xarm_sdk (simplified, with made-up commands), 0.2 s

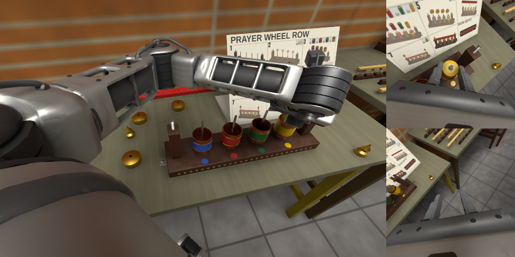R 413 -339 1017, 70 10 -71, 15 -99 0, 43. L 523 50 884, 70 7 -71, 10 -100 0, 35. Base. Head 38 47. Camera 103 50 1171, 54 43 -73, 62 -78 0
right.set_servo_cartesian([413.5, -338.6, 1017.1, -180.0, -45.0, 8.5])
right.set_gripper_position(336)
left.set_servo_cartesian([523.3, 49.5, 884.0, -179.6, -45.0, 5.4])
left.set_gripper_position(271)
base.move(0.0, 0.0, 0.0)
head.move(38.3, 46.5)

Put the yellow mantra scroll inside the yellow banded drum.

right.set_servo_cartesian([413.3, -338.8, 1017.4, -180.0, -45.1, 8.5])
left.set_servo_cartesian([523.2, 49.5, 873.6, -179.6, -45.0, 5.4])
left.set_gripper_position(241)
